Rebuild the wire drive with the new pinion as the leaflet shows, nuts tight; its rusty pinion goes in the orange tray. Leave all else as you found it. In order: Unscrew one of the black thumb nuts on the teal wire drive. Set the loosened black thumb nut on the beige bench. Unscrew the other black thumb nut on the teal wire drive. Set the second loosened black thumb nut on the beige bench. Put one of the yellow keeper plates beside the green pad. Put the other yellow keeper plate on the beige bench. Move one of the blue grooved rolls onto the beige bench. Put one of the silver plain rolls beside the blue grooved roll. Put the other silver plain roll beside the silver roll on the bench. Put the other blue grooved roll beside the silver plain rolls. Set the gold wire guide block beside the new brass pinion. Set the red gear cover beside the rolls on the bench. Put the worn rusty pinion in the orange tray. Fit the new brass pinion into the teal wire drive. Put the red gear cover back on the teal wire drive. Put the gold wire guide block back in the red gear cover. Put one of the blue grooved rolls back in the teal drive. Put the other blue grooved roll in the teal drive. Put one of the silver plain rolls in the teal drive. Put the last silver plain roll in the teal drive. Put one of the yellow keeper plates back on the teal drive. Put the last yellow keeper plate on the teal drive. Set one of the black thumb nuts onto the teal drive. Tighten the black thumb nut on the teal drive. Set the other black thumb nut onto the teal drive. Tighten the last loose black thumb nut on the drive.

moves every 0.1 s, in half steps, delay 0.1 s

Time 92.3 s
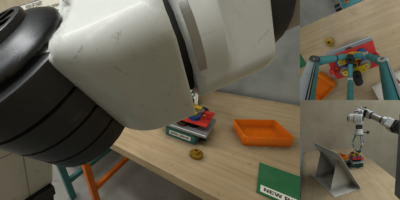C525 R525562369500600500493500600022t500483699i516508699m485510699e566477291

hold
Rm511494496
R496496501
R496486501
R494476501500502500500
R483472504500522500500
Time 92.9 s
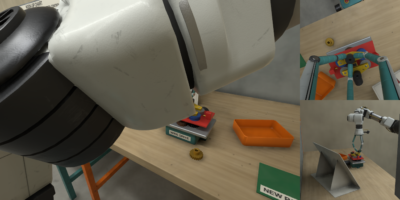C525 R524561369500600500493500600023t500482699i516508699m485509699e566477291

R465474510500546500500
R442484521500576498500e483472539
R420492526500596500500
R404504531500610500500t500511497i485492494m512492495
R400510534500612500500t500512497i484491494m514491495
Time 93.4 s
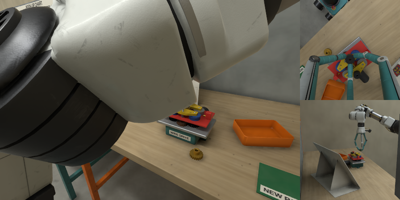C525 R516557372500600500534500594023t500482699i516508699m485509699e562470298

R413512529500594500500t500513496i482490493m516490494
R433510521502572500500e476488550
R449510515501556502500e505536542
R452510513501548502500i483489493e526582549
R454512514500548502500t500509498i488492496m511494496e539636562
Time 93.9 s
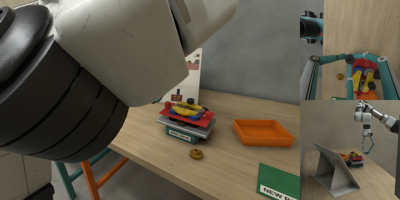C525 R498560378501600500586500551022t500483699i515508699m485509699e553464313

R462510512502544500500e540648557
R478504505502530500500e526606531
Re513548507
R494496499
hold
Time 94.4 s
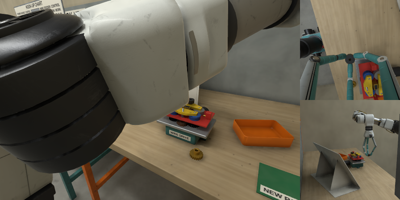C525 R491561380499600500597500526023t500482700i516508699m485509699e559487323

hold
hold
R497498497500502500500
R496498499500504500500
R496498499
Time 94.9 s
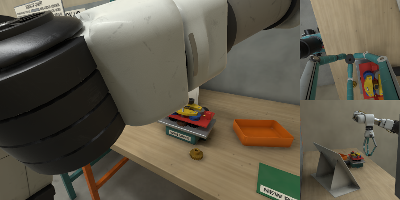C525 R491562380500600500597500525023t500482700i516508699m485509699e559487324

hold
R496498499
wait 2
B500503500
B500512500
B500525500
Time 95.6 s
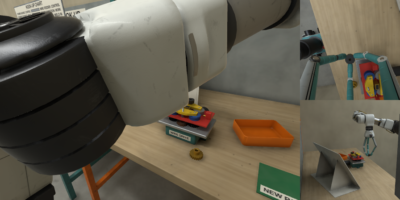C525 R490562380499600501597501524023t500482700i516508699m485509699e559487324

B500538500
B500549500
B500556500
B500560500
B500562500
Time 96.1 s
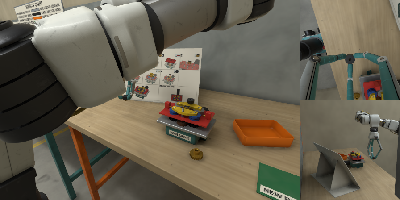C525 R469562394500600500597500524023t500482700i516508699m485509699e540486338

B500560500
B500556500
B500549500
B500540500
B499529501
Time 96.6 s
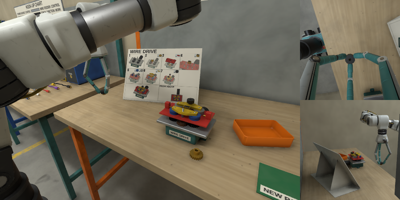C525 R443562411500600500597500524023t500482700i516508699m485509699e515487353

B499516501
hold
hold
hold
hold
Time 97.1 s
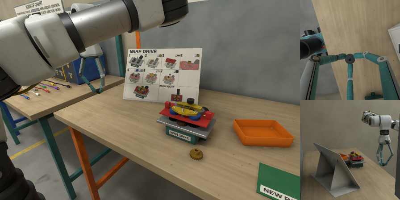C525 R440562414499600500597500524023t500482700i516508699m485509699e509487356

hold
R495500497499528498500e498474491 B500500500
R496502491499558498500e494452482
R502508482499586498500e487434474
R505518477500600500500e493448470
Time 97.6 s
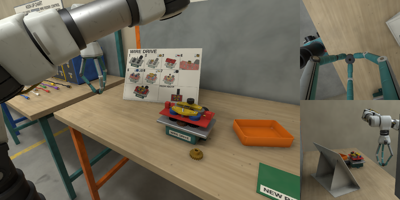C525 R440562413500600500600500502023t500482700i516508700m485509699e507483356

R506526473500608500500t500511496i486491494m513493495e499464469
R507530471500610500500t500512496i484490493m514492494e504482472
R507532471500610500500t500513496i482489493m516490494e508492475
R507536471500610500500e507498479
R507538471500610498500e506496481
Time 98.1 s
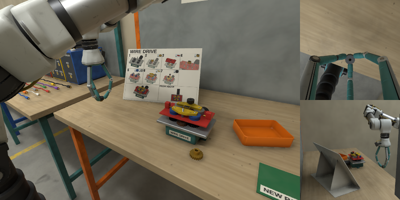C525 R442569406500600500568500426022t500483699i516508699m485509699e506474351

R507540469500610498500e506496481
R505540468500610500500e506500483
R507542471500610500500e506500485
R507544471500610500500e509510488
R506544473500606498500e512518491
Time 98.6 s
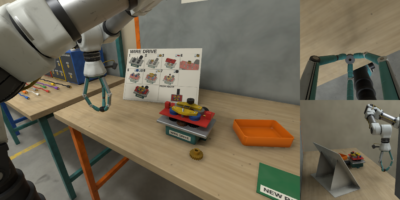C525 R444579400500600500487500401022t500483699i516508699m485509699e507473347

R504538476500582498500
R502530484500554500500
R500518492500528500500
Rt500509497i488492495m511494496
hold
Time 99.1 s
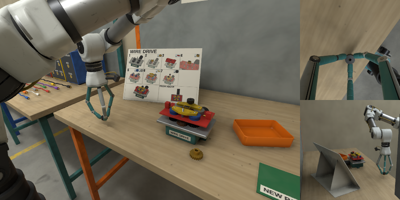C525 R446586396500600500441500419022t500483699i516508699m485509699e509475347

hold
R499510498
R499524498
R499530498
R498524500t500507498i490494497m508495497
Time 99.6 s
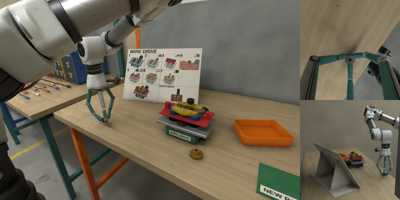C525 R446589395500600500441500419023t500483699i516508699m485510699e509476348

Rt500502499i497498499m503498499
Rt500499500i501500500m499500500
Rt500499500i501501500m499501500
Rt500498500i501501500m499501500
Rt500498500i502501500m498501500
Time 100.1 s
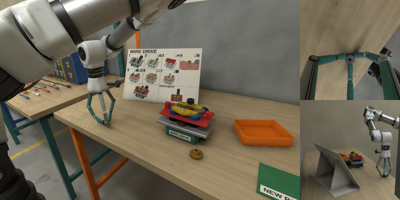C525 R446592395500600500441500419026t500481699i518509700m484510699e509477349

Rt500496500i504502500m496502500
Rt500496500i503502500
Ri502502500m497501500
R498494500
R498482500
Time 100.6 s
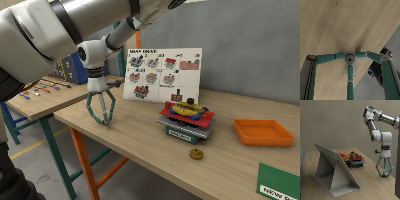C525 R446592395500600500441500419036t500476699i521512700m479512699e509477349

R500470498500504500500
R507458497500512500500e511492463
R524452493500530500500
R549446491500552500500
R576442489500574500500
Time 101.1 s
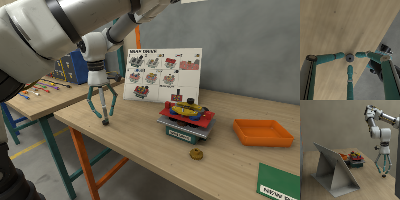C525 R449584395500600500432500427036t500475699i521512700m479512699e510475344

R596442485500588500500e521498386
R609442482500594500500e520510379
R616444480498596500500e514514386
R618446480499594498500e510516397
R620450481499594498500
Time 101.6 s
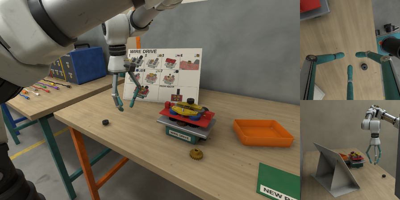C525 R473571391499600500401499488036t500475699i521512700m479512699e514475319

R620452481499592498500
R620454481499592498500
R620456481499592498500e499518444
R621458481500594498500e499520452
R621462481500594498500e498516463
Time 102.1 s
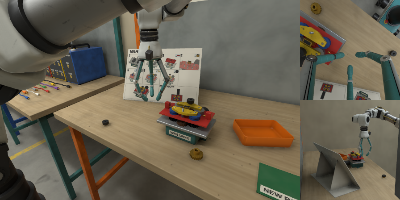C525 R501561387500600500419500558036t500475699i521512700m479512699e514478301

R621466481500596498500e498508475
R613472481499592498500e499506485
R602480485499582498500
R581492486499566498500
R556504490500542498500
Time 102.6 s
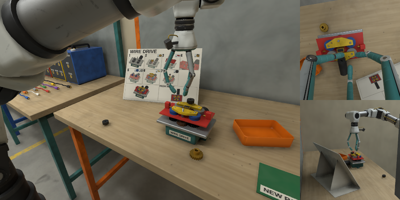C525 R528555384500600500477500597036t500475699i521512700m479512699e514480295

R530510495500520498500
hold
hold
hold
hold
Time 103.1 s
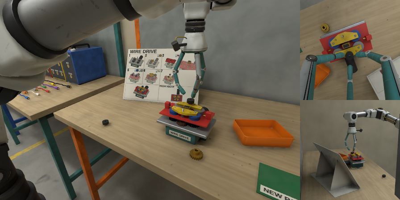C525 R534557383500600500490500600036t500475699i521512700m479512699e514480296

R498496500
R498498500
R498506500
R499516498
R499526498
R499528498
R498526500
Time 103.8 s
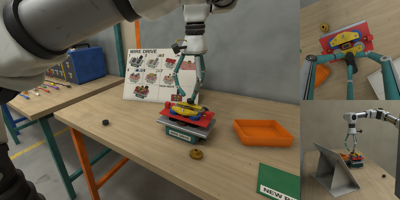C525 R534560383500600500490500600036t500475699i521512700m479512699e514481295

R498520500t500501501i498499500m501499501
R498514500t500504501i495498500m503498501
Rt500505500i495498500m504498500
R496500499t500506500i495498500m505497500
Rt500506500i495497500m505497500
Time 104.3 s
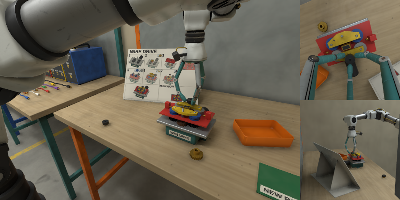C525 R534564383500600500490500599029t500479700i517510700m481511700e515482296

Rt500501500i500499500m504497500
Rt500504499i497498499m503498499
Rt500509497i490494496m509495496
R496498499500496500500t500513496i486492495m513493495
R496498499500458500500t500512496e504514499
R496496499500410500500
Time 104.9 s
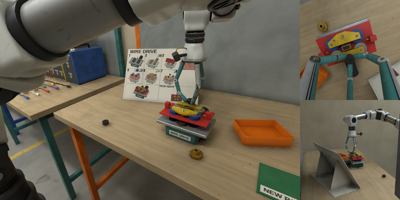C525 R534565383500600500488500599023t500482700i515509700m485509699e515482296

R498496500500376500500
R498496501500364500500i488491496e504514499
R498496501500362500500
R496496499500360500500t500512496i486489494m515493494
R496496499500360498500t500513496i484488494m516492494e504516499
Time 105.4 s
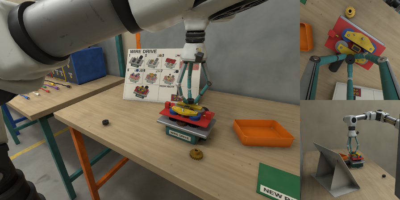C525 R534564383500600500411500546022t500483699i515510700m485509699e516485295

R496496499500360498500t500514495i482487492m518490493
R496496499500360500500
R498496500500360500500
R498496500500360500500i483488493e503510503
R496496499500362498500
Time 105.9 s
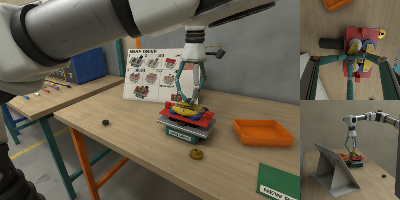C525 R534564383500600500419500441022t500483699i515510699m485509699e516486295

R496496499500362498500e504514501
R496496499500360500500
R498496500500360500500
R498496500500360500500e503514497
R498496500500360500500
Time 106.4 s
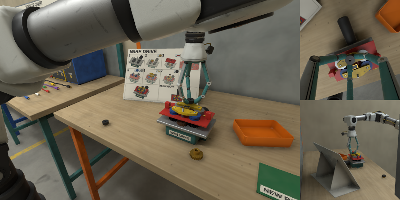C525 R534564383500600500515500401022t500483699i514510699m485508699e517488295

R498496500500360500500
R498496500500362500500t500514496i484487493m519492493
R498496500500362500500e503514497
R498496500500362500500
R498496500500360500500
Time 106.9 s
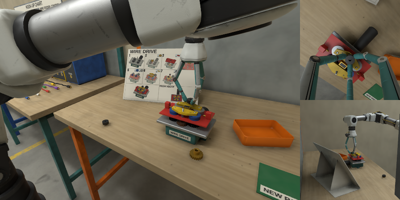C525 R534564383500600500595500468022t500483699i515509699m485509699e517489295

R498496500500360500500
R498496501500360500500e502512499
R496496501500360500500
R496496499500366500500t500512497i486490495m515493495
R496496499500410500500t500504499i495496498m506497498
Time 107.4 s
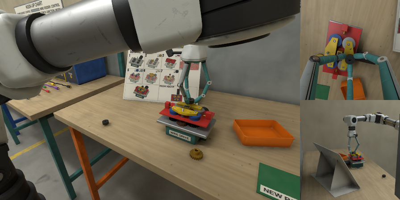C525 R534564383500600500571500570022t500482699i515509699m485509699e517491295

R498496500500466500500t500499500i501500500m499500500
R498496500500538500500t500499500i501500500m499501500
R496496499500592500500t500498500i501500500m499501500
R496496501500624500500t500498500i501501500m498501500e501500504
R496496501500634500500t500496500i503503500m496502500
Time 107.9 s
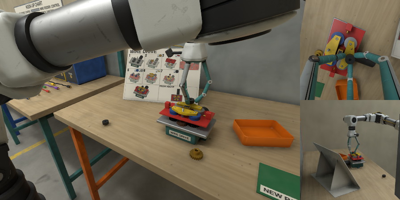C525 R534564383500600500576500564027t500480700i518509700m483510700e517491295

R498498500500636500500
R498498500500636500500e500500500
R496496499500636500500
R496498499500636500500
R496498499500636498500e500500500
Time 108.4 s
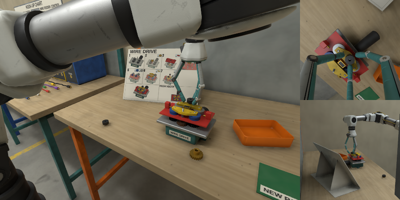C525 R534564383500600500593500464035t500476700i521512700m480512700e517490295

R496496499500636498500
R497498497500636500500
R498496500500638500500
R498496500500638500500e500500500
R496496501500636498500
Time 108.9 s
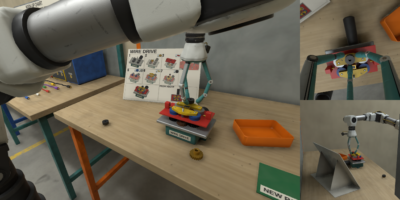C525 R534564383500600500512500401035t500476700i521512700m480512700e517488295

R496498499500636498500
R496498499500636500500
R496496499500636500500e500500500
R498496500500636500500
R498498500500636500500
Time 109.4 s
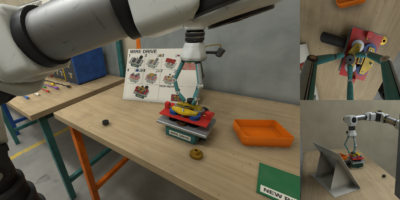C525 R534564383500600500419500442035t500476700i521512700m480512700e516487295

R498496500500636500500
R496498499500636500500e500496502
R496496499500636500500
R496498499500636500500
R498496500500638500500t500503500i497498500m502499500e498494500
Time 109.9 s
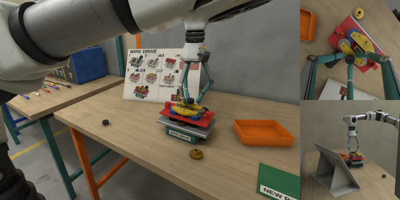C525 R534564383500600500410500544035t500476700i521512700m480512700e516485295

R498498500500638500500t500506500i495497500m504497500
R498498500500632500500t500506500i495497500m504497500
R496496499500590500500t500506500i495497500m504497500e500498502
R496496501500538500500t500501500i499500500m505497500
R496498501500468500500t500504498i495499498m504498498
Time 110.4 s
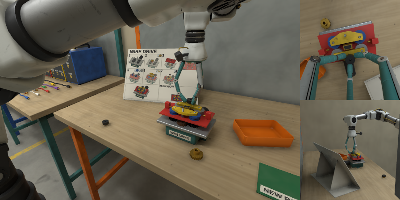C525 R534564383500600500481500598025t500481700i517508701m483509700e515482296

R496496501500412500500t500510497i488495496m510495496
R496496499500376500500t500512496i485493495m513494495e505516497
R498496500500364500500i488491496
R498496501500362500500t500512496i487490495m516494495
R496496501500362498500t500513496i485488494m517493494e504516499
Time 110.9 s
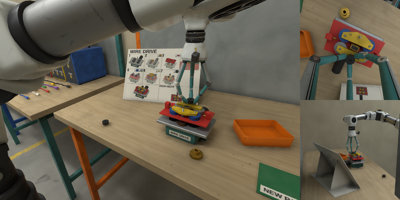C525 R534564383500600500419500558023t500483699i515509700m484508699e516484295

R496496501500364498500t500514495i483488492m519492493
R496496499500368500500m518492493
R496496499500406500500i482488493
R496496499500452500500i483488493
Rt500511497i486489495m515493495
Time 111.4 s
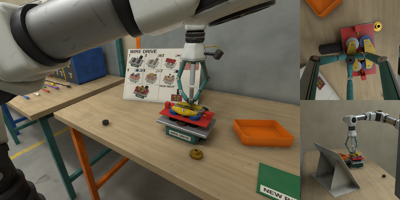C525 R534564383500600500405500469022t500483699i516509699m485508699e516486295

hold
Rt500509498i488491496m513495496
Rt500510497i488491495
hold
R496496499500478500500
R496496499500432500500
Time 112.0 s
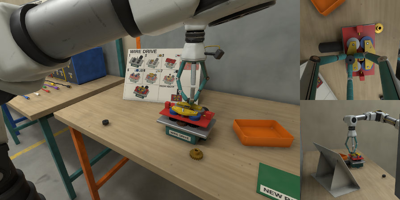C525 R534564383500600500406500466023t500483699i516508700m485509699e516486295

R496496499500392500500e504514501
R496496499500370500500
R498496500500364500500
R498496500500362498500t500511497i486490495m515493495e502510499
R498496500500364498500t500513496i485489494m517492494
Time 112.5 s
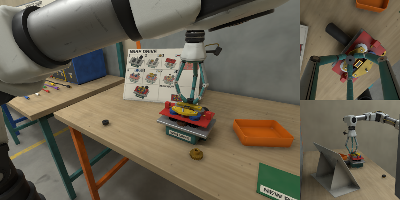C525 R534564383500600500466500406023t500483699i516508700m485509699e516487295

R498496500500364500500t500514496i483487493m519491493
R498496500500362500500e503514497
R498496500500362500500
R498496500500362500500
R498494500500364500500
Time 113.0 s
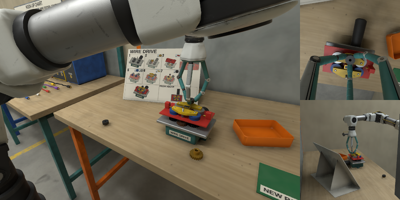C525 R534564383500600500567500426022t500483699i516508699m485509699e517489295

R498496500500364500500e503514497
R498496500500362500500
R498496500500362500500
R498494501500362500500
R498494501500364500500e502508500
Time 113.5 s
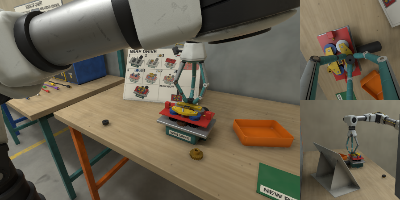C525 R534564382500600500597500524022t500483699i516508699m485508699e517490295

R498496501500362500500
R498496501500386500500t500508498i491493497m510496497
R498494501500438500500t500501500i499500500m501500500
R496496501500504500500t500499500i501501500m499501500
R496496499500568500500t500499500i501501500m499501500e501504502
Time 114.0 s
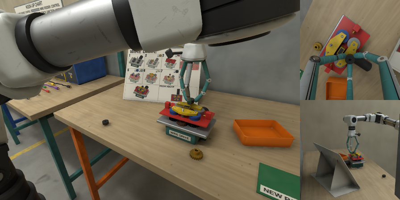C525 R534564383500600500550500587024t500481700i517508700m484508700e517491295

R496496499500610500500t500499499i502501499m499501499
R496496499500630500500t500498500i502501500m498501500
R496498499500634500500t500496500i503502500m496502500e500500500
R498498500500636498500t500497500i502502500m497502500
R498498500500636498500i501502500
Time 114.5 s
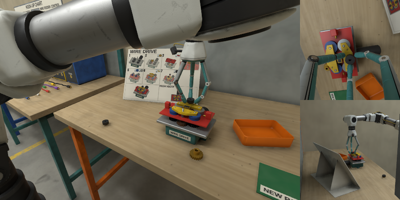C525 R534564383500600500599500517033t500477700i520510700m480511700e517490295

R498496500500636498500e500500500
R496496499500636500500
R496498499500638500500
R496498499500638500500
R496496499500636498500e499500496
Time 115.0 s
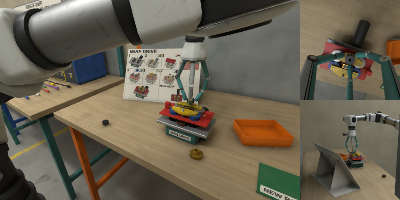C525 R534564383500600500561500421034t500477700i520512700m480512699e517489295

R496496499500636498500
R498498500500636500500
R498498500500636500500
R496496499500636500500e500500500
R496496499500636498500
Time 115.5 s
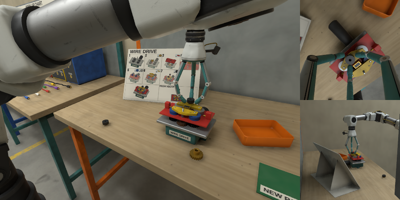C525 R534564383500600500460500408034t500477700i520512700m480512699e516487295

R496498499500636498500
R498498500500636498500
R498496501500636500500e500496502
R498496500500636500500
R496498499500638500500
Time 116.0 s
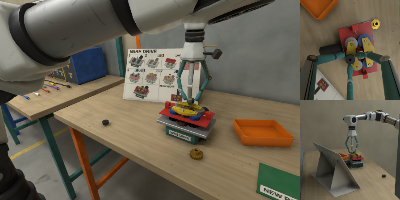C525 R534564383500600500400500492034t500477700i520512700m480512699e516485295

R496498499500638500500e500500500
R496496499500636500500
R498498500500636500500t500505500i495498500m504498500
R498496500500636498500
R496496499500614498500t500505500i495497500m504498500
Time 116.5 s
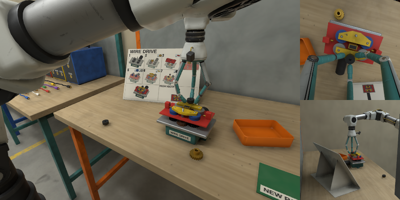C525 R534564383500600500446500584029t500480700i518511700m482511699e515484296

R496496499500566500500t500505500i500499500m504498500e500502498
R496498499502502500500t500501499m504497500
R498498500500436500500t500503499i496498499m502498499
R496498501500392500500t500508497i488494496m508495497
R496498501500370500500t500512497i485491495m512494496e505516503
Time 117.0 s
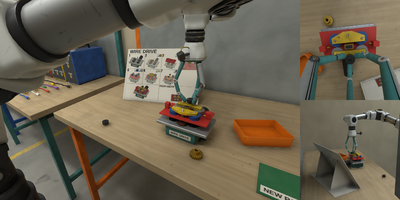C525 R534564383500600500459500591025t500481700i517510700m484509700e515483295

R498496500500364500500i487491495m513495496
R498496500500362500500t500513496i486491495m514494495
R498496500500362500500t500513496i484489494m516493494e504516499
R496496501500362500500t500514495i482488493m517491493
R496496499500364500500
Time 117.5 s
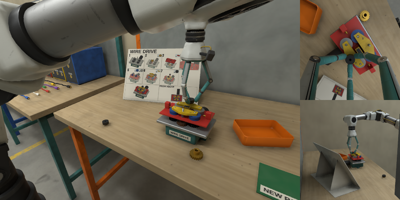C525 R534564383500600500400500508023t500483699i516509700m485509699e516485295

R496496499500364498500
R496496499500362498500i483488493e504516499
R496496499500362500500
R496496499500362500500
R496496499500364500500
